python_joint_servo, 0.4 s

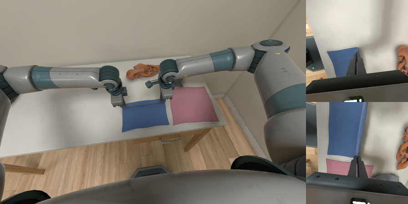R joints 82 34 -100 120 -115 80 -2, 539 -124 915, 19 1 -98, 98 3 19, 4. L joints 80 32 -98 120 64 -83 3, 532 106 916, 20 0 -98, 98 2 20, 4. Torso joints 775. Base. Head -8 55. Camera 128 -10 1489, 56 -8 -82, -14 -99 0
right.servo_j([1.424, 0.601, -1.742, 2.096, -2.008, 1.403, -0.041])
right.gripper.move(0.004)
left.servo_j([1.399, 0.557, -1.713, 2.099, 1.123, -1.450, 0.045])
left.gripper.move(0.004)
torso.move(0.775)
base.move(0.000, 0.000, 0.000)
head.move(-0.141, 0.960)

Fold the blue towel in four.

right.servo_j([1.355, 0.603, -1.821, 2.279, -2.265, 1.465, 0.174])
right.gripper.move(0.000)
left.servo_j([1.321, 0.548, -1.786, 2.279, 0.874, -1.534, 0.252])
left.gripper.move(0.000)
torso.move(0.774)
